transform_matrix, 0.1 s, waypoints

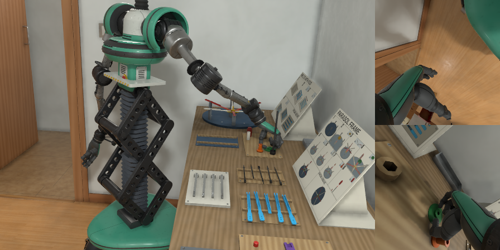R 382 -525 768, -15 -20 -97, 81 -58 -1, 17, tips 17 24 106, 17 69 107, 7 44 74, -10 40 66, -21 39 60. L -163 356 488, -84 -16 -51, -37 -53 76, 96, tips 15 12 123, 21 -106 124, 4 -106 125, -13 -107 122, -28 -104 102. Base. Camera -861 -1580 1426, 56 76 -33, 81 -58 4
right matrix: 0.562 0.813 -0.153 0.382 0.789 -0.582 -0.198 -0.525 -0.250 -0.009 -0.968 0.768; gripper: 0.017; thumb: 0.017 0.024 0.106; index: 0.017 0.069 0.107; middle: 0.007 0.044 0.074; ring: -0.010 0.040 0.066; little: -0.021 0.039 0.060
left matrix: 0.394 -0.365 -0.843 -0.163 -0.831 -0.534 -0.157 0.356 -0.393 0.763 -0.514 0.488; gripper: 0.096; thumb: 0.015 0.012 0.123; index: 0.021 -0.106 0.124; middle: 0.004 -0.106 0.125; ring: -0.013 -0.107 0.122; little: -0.028 -0.104 0.102
base: 0.000 0.000 0.000

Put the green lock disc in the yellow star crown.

right matrix: 0.561 0.813 -0.156 0.381 0.789 -0.582 -0.197 -0.526 -0.251 -0.012 -0.968 0.767; gripper: 0.011; thumb: 0.017 0.029 0.106; index: 0.017 0.065 0.108; middle: 0.006 0.044 0.074; ring: -0.010 0.040 0.067; little: -0.020 0.039 0.060
left matrix: 0.394 -0.365 -0.843 -0.163 -0.831 -0.534 -0.157 0.355 -0.393 0.763 -0.514 0.488
